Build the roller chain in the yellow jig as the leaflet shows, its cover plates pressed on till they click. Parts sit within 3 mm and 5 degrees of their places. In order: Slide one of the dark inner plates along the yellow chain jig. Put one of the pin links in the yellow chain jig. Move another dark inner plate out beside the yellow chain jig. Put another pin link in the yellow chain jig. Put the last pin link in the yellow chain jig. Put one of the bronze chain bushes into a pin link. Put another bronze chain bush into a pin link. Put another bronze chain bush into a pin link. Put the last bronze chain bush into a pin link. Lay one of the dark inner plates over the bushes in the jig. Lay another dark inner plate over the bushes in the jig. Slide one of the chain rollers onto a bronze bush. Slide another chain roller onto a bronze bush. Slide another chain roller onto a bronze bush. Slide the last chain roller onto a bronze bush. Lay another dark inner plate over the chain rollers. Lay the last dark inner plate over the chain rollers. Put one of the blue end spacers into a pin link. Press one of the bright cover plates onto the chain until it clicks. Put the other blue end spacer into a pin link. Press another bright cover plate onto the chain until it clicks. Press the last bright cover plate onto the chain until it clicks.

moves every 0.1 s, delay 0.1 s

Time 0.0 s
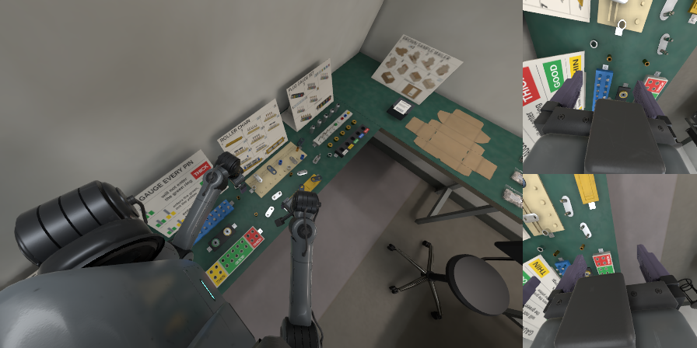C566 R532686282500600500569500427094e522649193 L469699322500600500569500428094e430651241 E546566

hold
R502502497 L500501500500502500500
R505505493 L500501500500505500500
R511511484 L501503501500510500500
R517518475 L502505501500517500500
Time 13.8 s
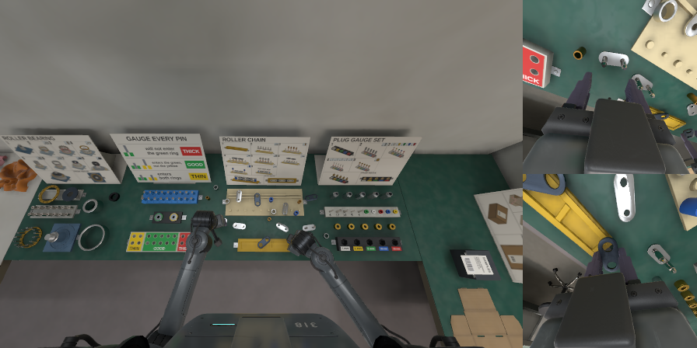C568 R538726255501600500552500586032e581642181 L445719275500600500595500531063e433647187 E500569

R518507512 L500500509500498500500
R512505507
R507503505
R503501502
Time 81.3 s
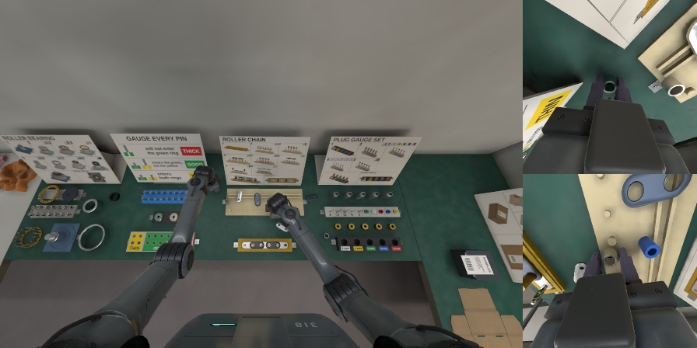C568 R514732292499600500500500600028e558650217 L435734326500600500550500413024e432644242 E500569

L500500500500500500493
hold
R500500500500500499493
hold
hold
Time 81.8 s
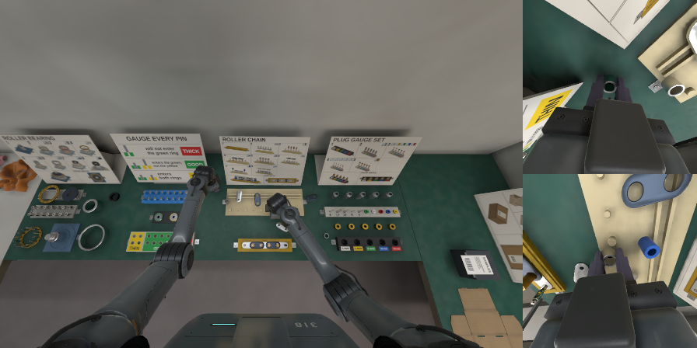C568 R514732292500600500500500600024e558650218 L435734326500600500550500413024e432644242 E500569

R500494500 L500494499
R500487500 L502487497
R500476498 L510482486
R499468493 L518480473
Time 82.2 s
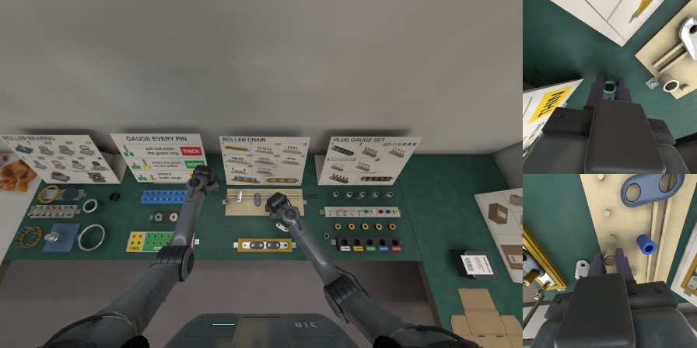C568 R514728292500600500500500600024e558650217 L436730325500600500550500413024e433645240 E500569

R495470478500500500500 L527484459
R491477463 L532487451
R490486457 L535488446
R490493458 L535488446
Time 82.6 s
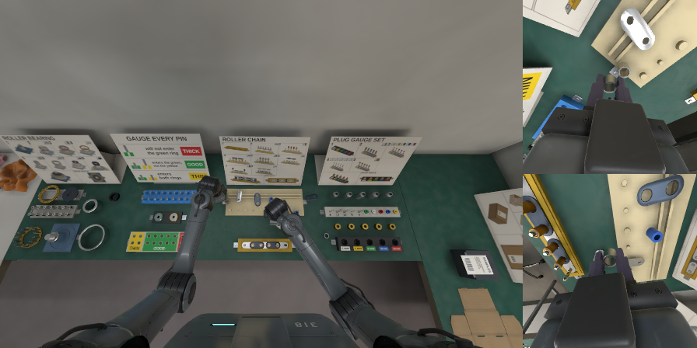C568 R511716280500600501500499600024e561650208 L448723306500600501550501413024e435650221 E500569

R492496466 L535488448
R493497474 L534488449
R495498483 L532489454
R497499489 L527491459
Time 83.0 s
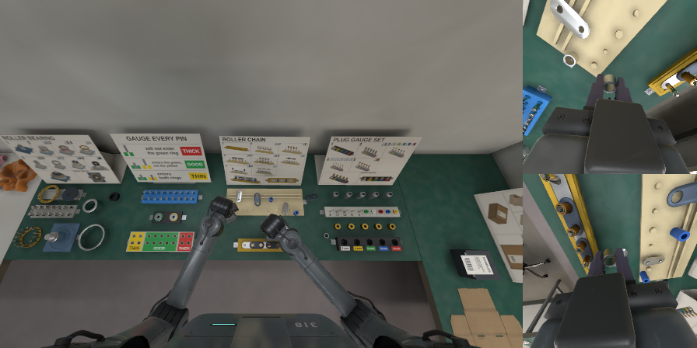C568 R508714267500600500500500600024e568649200 L463718283500600501550501413024e432649201 E500569

R499500495 L522493468
L517494475
L511496483
L507498489
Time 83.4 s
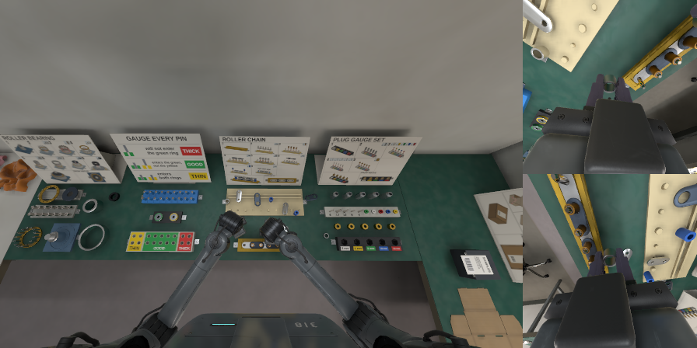C568 R507714264500600500500500600024e569649199 L471714270500600500550500413024e425648193 E500569

L503499495
hold
hold
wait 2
R500500495
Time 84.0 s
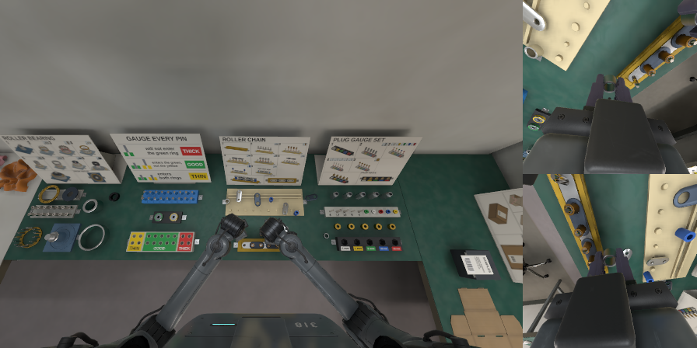C568 R507714264500600500500500600024e569649199 L473714268500600500550500413024e424647192 E500569

R500501488
R500503478
R500504473
R500506475500500501500
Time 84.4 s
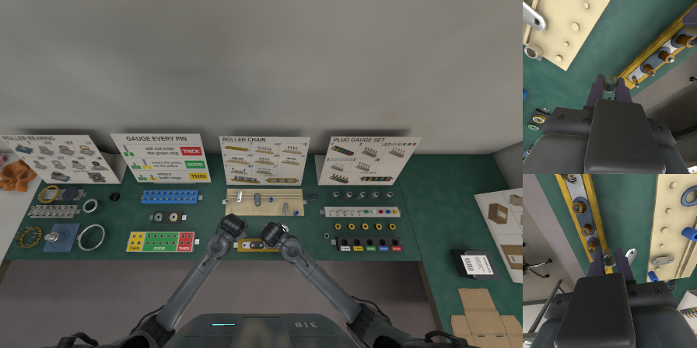C568 R507715259500600500500500600024e572648198 L472714268500600500550500413024e424647192 E500569

R500508481
R500510490
R499511497
R500511500
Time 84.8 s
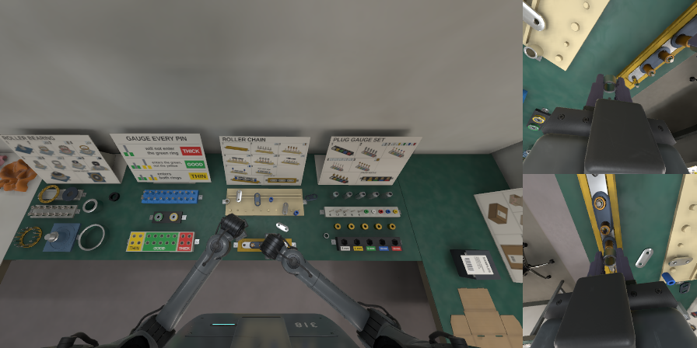C568 R507718251499600500500500600024e577647196 L473714268500600500550500413024e424647192 E500569

R500512500
R500515500
R500517500
R500513500
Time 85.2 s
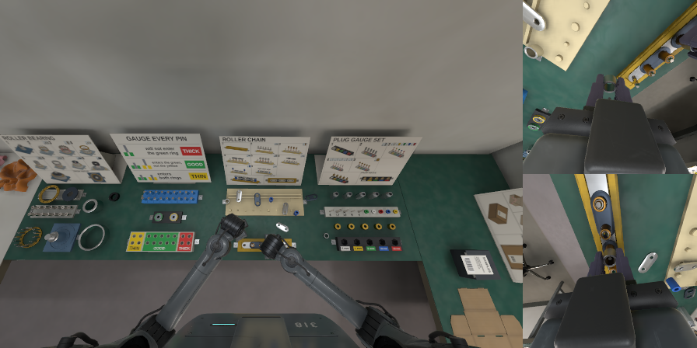C568 R507724251499600500500500600024e577647197 L473714268500600500550500413024e424647192 E500569

R500508500
R500504500
hold
hold
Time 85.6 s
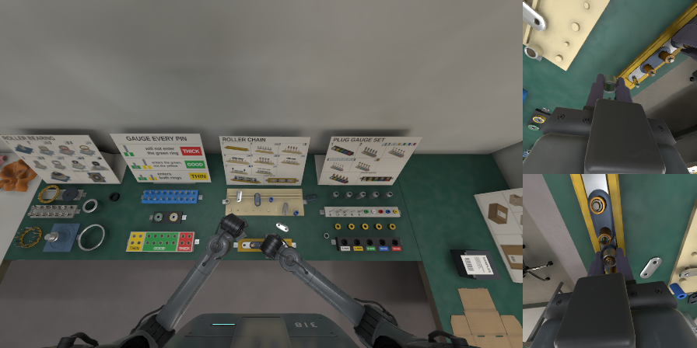C568 R507729251499600500500500600024e576647198 L472714268500600500550500413024e424647192 E500569

R500500500500500500510
R500500500500500500508
hold
hold
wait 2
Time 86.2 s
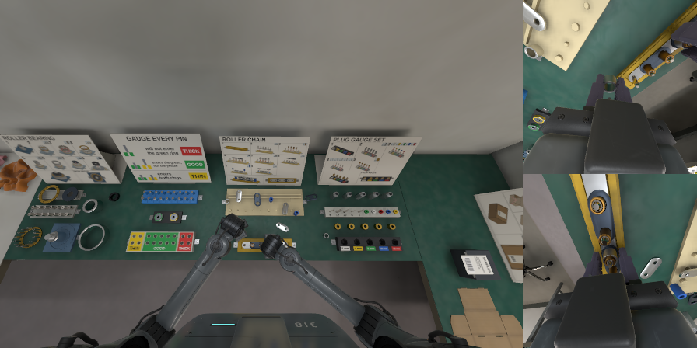C568 R507729251499600500500500600033e576647198 L472714268500600500550500413024e424647192 E500569

hold
hold
R500493500
R500484500 L501500500
R502473500 L504500497
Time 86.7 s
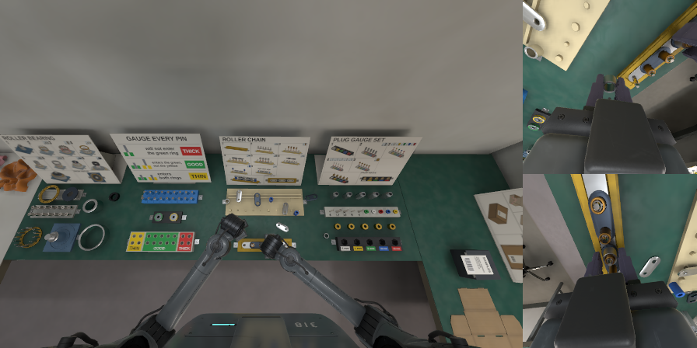C568 R507727251499600500500500600032e576647197 L472714268500600500550500413024e424647192 E500569

R507465501500502500505 L507500494
R525469504500506500500 L513499489
R545479507499510500500 L518499484500501500500
R558490509499512499500 L518500483
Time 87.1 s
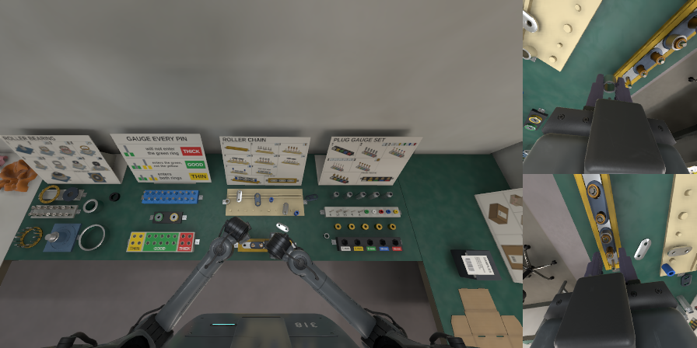C568 R514713252499600500507500600032e579646191 L477714264500600500550500413024e422647193 E500569

R562498509500512499500 L515500486
R565500511501513500500 L510500491
R566501511500513499500 L506500495
R565504510500513499500 L503500498
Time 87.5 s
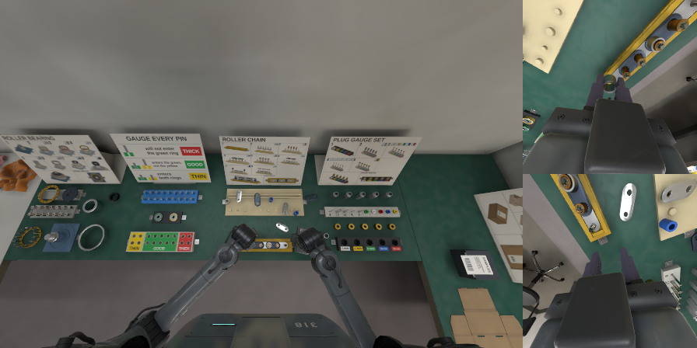C568 R542711256499600500526500597037e573641173 L483714259500600500549500413024e420647195 E500569

R564507510500513499500 L501500500
R557515508500512499500
R547522507500510499500
R536522506500508499500
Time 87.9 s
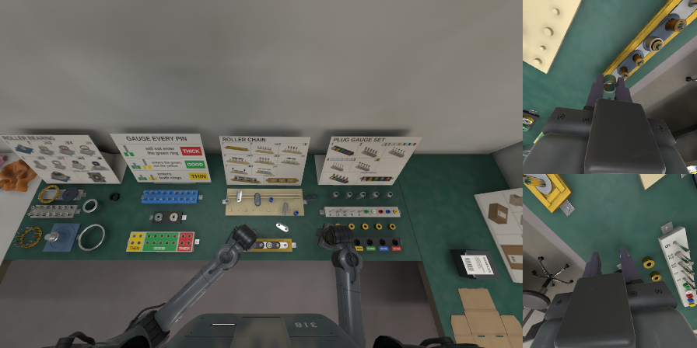C568 R568716260499600500543501590037e553641172 L483714259500600500549500413024e420647195 E500569

R527518505501507499500
R518512504e498503509
R511508502500502500500
hold
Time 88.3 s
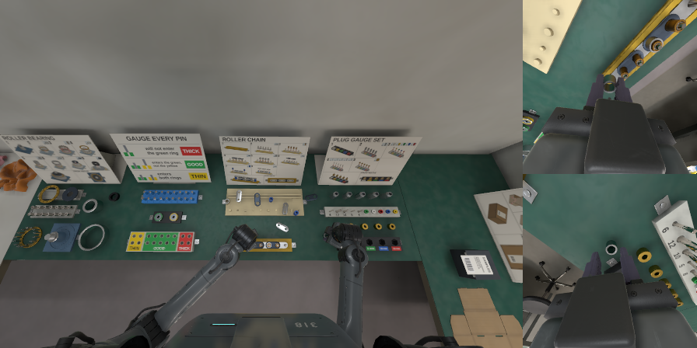C568 R578723261499600500550500587037e550644179 L483714258500600500549500413024e420647195 E500569

hold
R501500500500500499500
R500500500
hold
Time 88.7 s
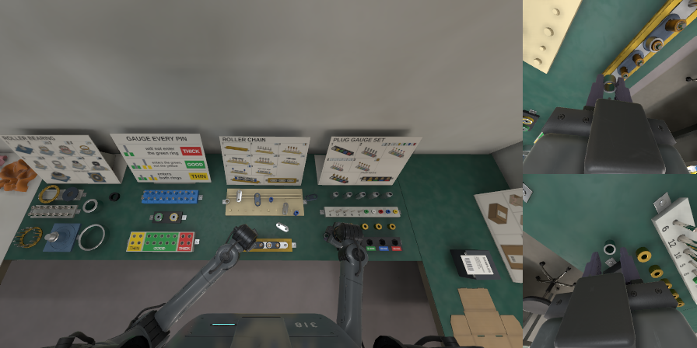C568 R579724261500600500551500586037e550644180 L483714259500600500549500413024e420647195 E500569

hold
R500500500
hold
R500501500 L501500499
R500504500 L503501495
R500508500 L506503489
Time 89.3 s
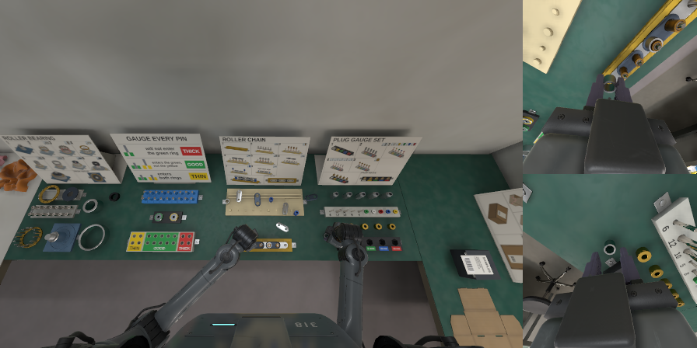C568 R579724261500600500551500586037e550644179 L483714258500600500549500413024e420647195 E500569

R500513499 L508506484
R500517500 L509508482
R500517500 L506510488
R501513500 L503512495
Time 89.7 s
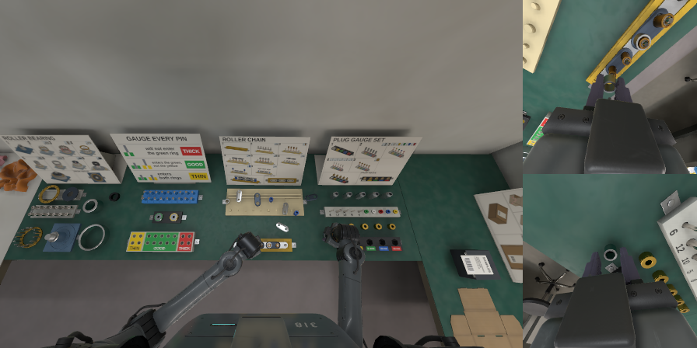C568 R579731261500600500551500586037e552645180 L487717251500600500549500413024e417647196 E500569

R500509500 L501512499
R500506500500500500481 L500513499
L500515500e508502498
L500517500
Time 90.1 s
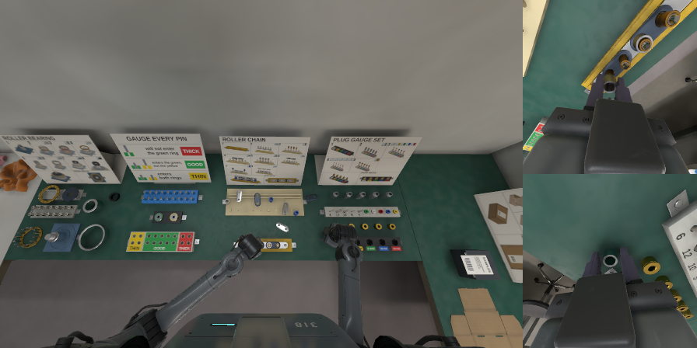C568 R579734261500600500551500586037e554645182 L487723251500600500549500413024e418647196 E500569

L501514499
L500509501
L500504501
R500500500500500500493
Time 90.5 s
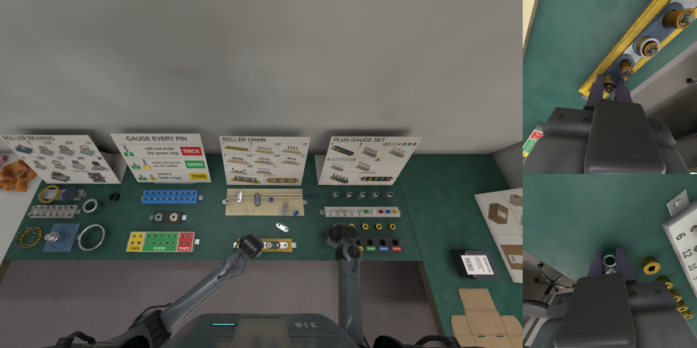C568 R579734261500600500551500586024e554645181 L487728251500600500549500413024e421647195 E500569

R500500500500500500504
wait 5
L500500500500500500510
L500500500500500500508
hold
hold
hold
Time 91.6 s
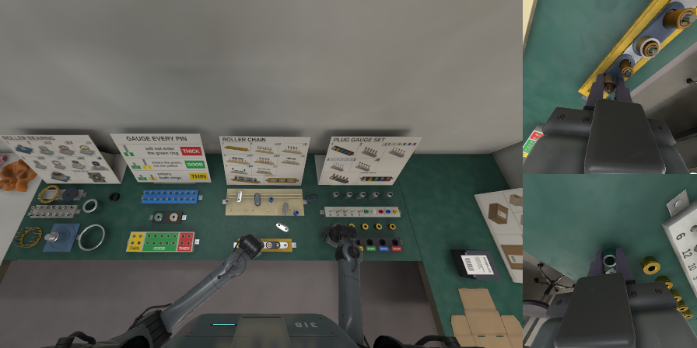C568 R579734261500600500551500586024e554645181 L487728251500600500549500413029e421647195 E500569

hold
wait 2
R499494500 L500495500
R497487500 L499488500
R487480498 L498477501
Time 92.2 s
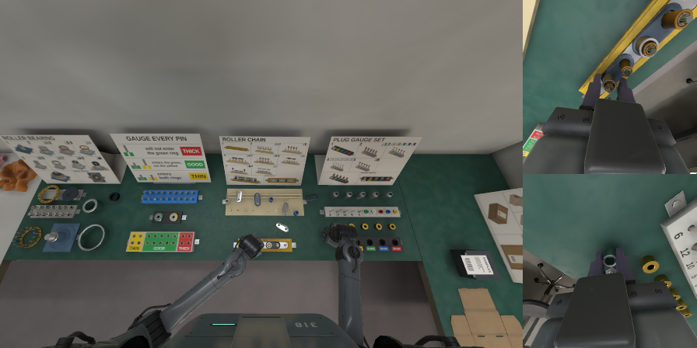C568 R579732261500600500551500586024e554645181 L487727251500600500549500413032e421647195 E500569

R474477497 L497469505500500500505
R458480495 L488472519
R447485494 L478480534
R441488494 L473489544
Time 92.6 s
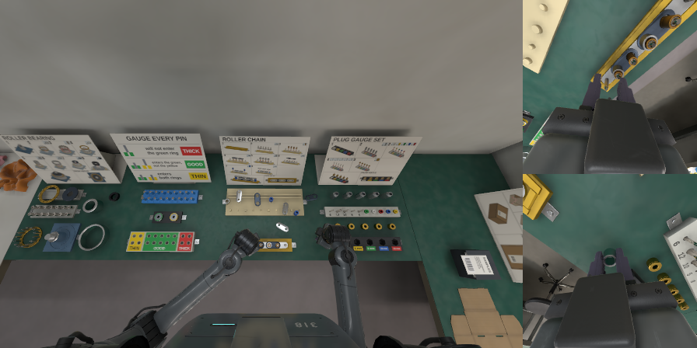C568 R565723260500600500551500586024e555642175 L483715257500600500549500413033e418647195 E500569

R439489494 L470497548
R439489494 L468500550
R441489494 L467500550
R447490494 L468503550
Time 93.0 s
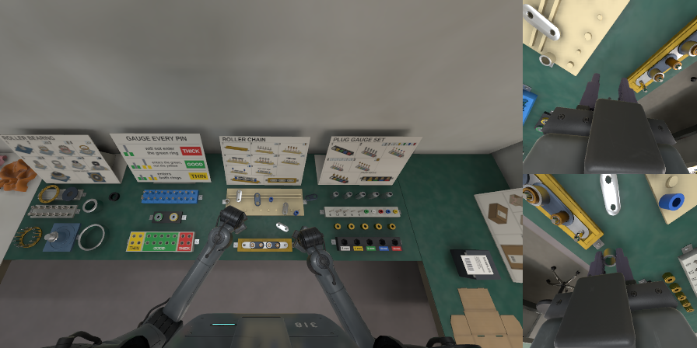C568 R538718257501600500551500586024e572641175 L470714278500600500549500413037e428649196 E500569

R454491495 L470507547
R463493497 L474511540
R471494498 L478514534
R481496498 L483514526
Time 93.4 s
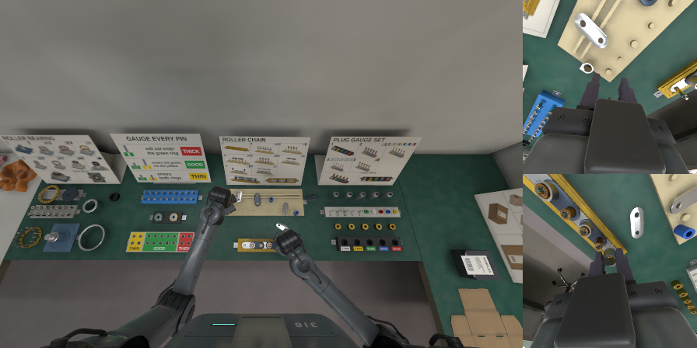C568 R521715254500600500551500586024e579645187 L459717295500600500549500413037e435650209 E500569

R489498499 L487511520
L492507513
L495504508
L498503503
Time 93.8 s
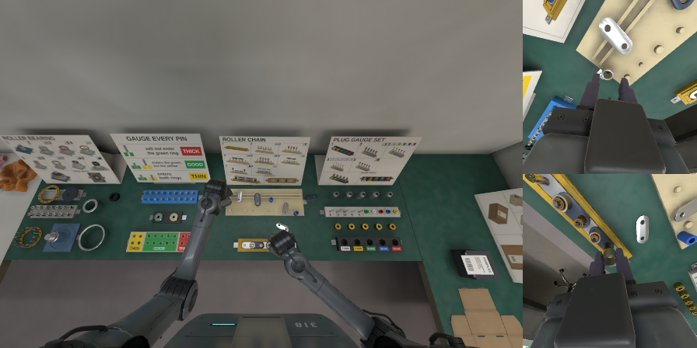C568 R515714254500600500551500586024e578646191 L453722305500600500549500413037e436650217 E500569

hold
hold
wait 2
R501502496 L500506500
R503505492 L500513501
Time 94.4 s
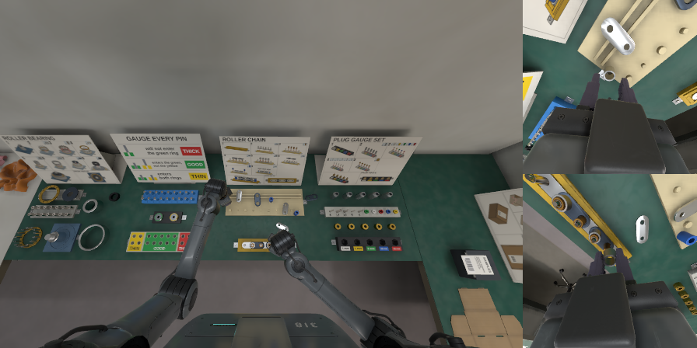C568 R516714254500600500551500586024e578646191 L452722306500600500549500413037e436650218 E500569

R504509491 L500518500
R503511493 L500519500
R501511497 L499515500
R500511499 L499510500500500500481
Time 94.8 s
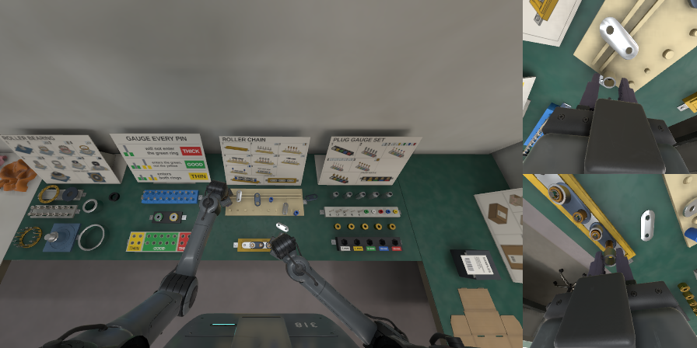C568 R517718251500600500551500586024e579645188 L452729306500600500549500413037e436650220 E500569

R500511500
R500513500
R500515500e489500495
R500515500e489500495
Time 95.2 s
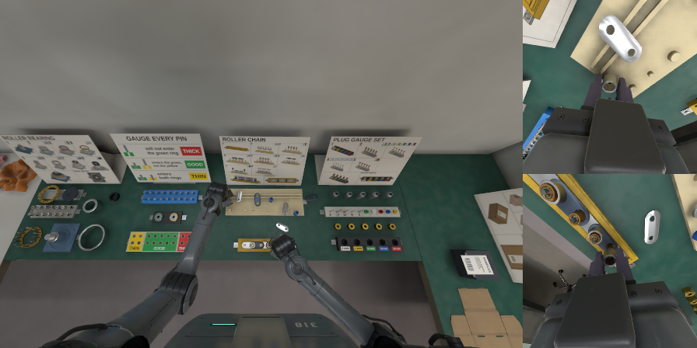C568 R517723251500600500551500586024e577645188 L452732306500600500549500413024e436650221 E500569

R499512500e494501498 L500500500
R500507501 L501500501500500500493
L501500500500500500504
L500500500
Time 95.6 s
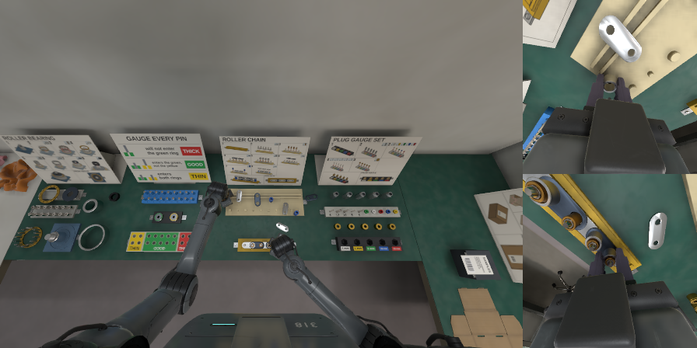C568 R517728251500600500551500586024e574646187 L452732306500600500549500413024e436650221 E500569

R500500500
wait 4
R500500500500500500510
R500500500500500500508
hold
hold
hold
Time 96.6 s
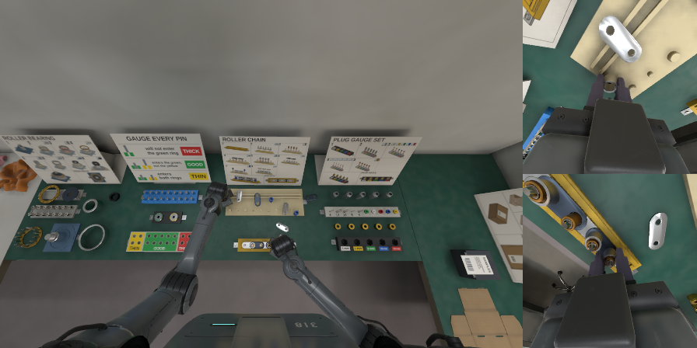C568 R517729251500600500551500586024e573646187 L452732306500600500549500413024e436650221 E500569

hold
hold
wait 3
R500494500 L500495500
R500486500 L502488497
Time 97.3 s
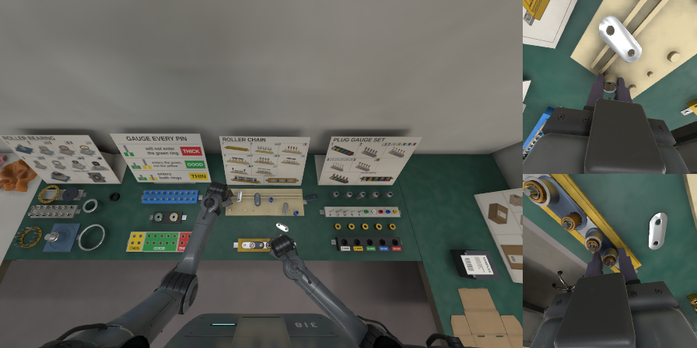C568 R517728251500600500551500586032e573646187 L452732306500600500549500413024e436650221 E500569

R501475501 L509483489
R503467503500499500513 L518481479
R514469515500494500500 L528484468
R524477530500489500500 L535488460
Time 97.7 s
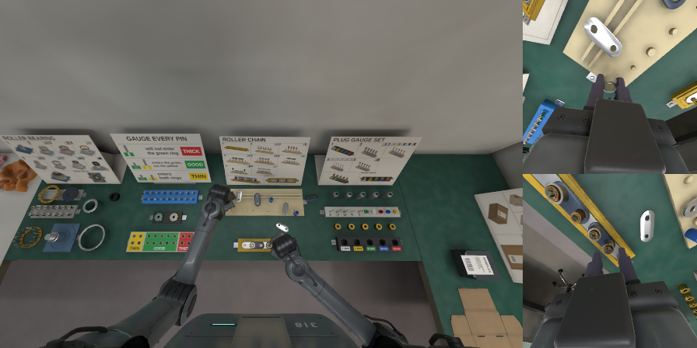C568 R518716252500600500549500587032e579645188 L458724299500600500549500413024e436650215 E500569

R532487541500485501500 L538489457
R537496546500484501500 L538489456
R539500547500484500500 L538489457
R540500548500484499500 L537490458
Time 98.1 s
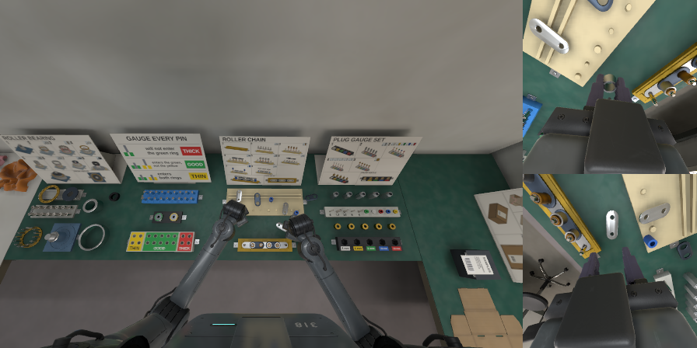C568 R531712268499600500531500595045e569646186 L472720282500600500549500413024e431650203 E500569

R540500550500484500500 L534491462
R539501549500484500500 L529492468
R538506548500485500500 L523493475
R537511545501485500500 L518495480
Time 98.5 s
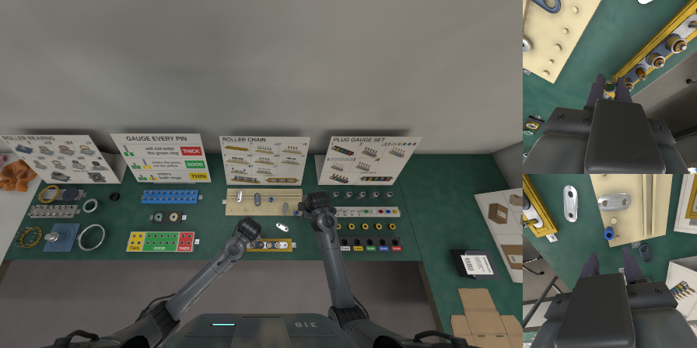C568 R548712289498600499507501600045e558649199 L487716265500600500549500413024e425649200 E500569

R531518539501486500500 L512496487
R525524531500488500500 L507498492
R519523523500490500500 L503499496
R515518518501493499500
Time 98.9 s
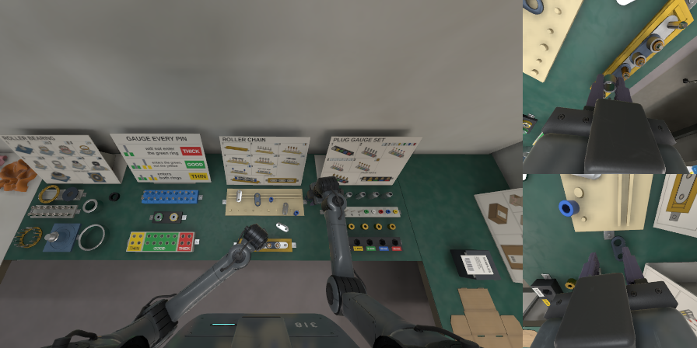C568 R562720306498600498486501599045e559650218 L493714259500600500549500413024e424649201 E500569

R510512512501496499500
R506507507501498500500
hold
hold
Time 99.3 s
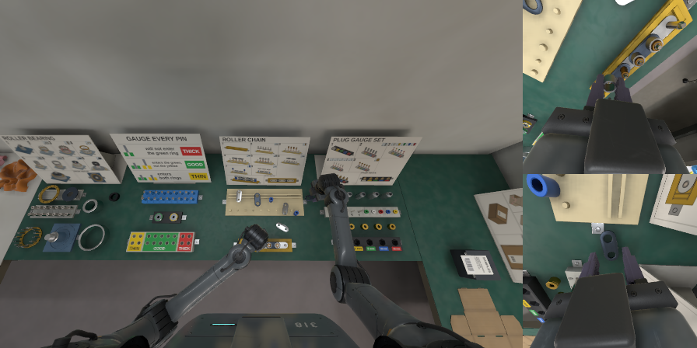C568 R567726311498600499478501598045e563649225 L493714259500600500549500413024e424649201 E500569

hold
R500500501
hold
hold
hold
